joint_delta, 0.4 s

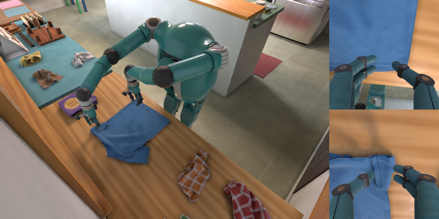R joints 79 26 -63 44 -107 81 -63, 613 -139 843, 5 1 -100, 9 -100 0, 36, tips 0 -27 146, 12 26 146, -12 26 147. L joints 104 15 -97 95 -86 65 13, 331 -98 868, 0 0 -100, 7 -100 0, 31, tips 0 24 146, 12 -23 147, -12 -23 147. Torso joints 487. Base. Camera 806 661 1761, -46 -48 -74, -72 70 0

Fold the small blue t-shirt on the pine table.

R490481495454502480467501t500500500i500500500m500500500 L467393480403474483518499t500500500i500500500m500500500
